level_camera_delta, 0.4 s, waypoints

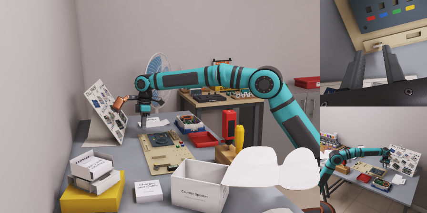R -101 454 1321, -9 100 -1, 17 0 -99, 28. Camera 515, -1 26 97, 100 4 0

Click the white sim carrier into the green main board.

R488502491499493501500
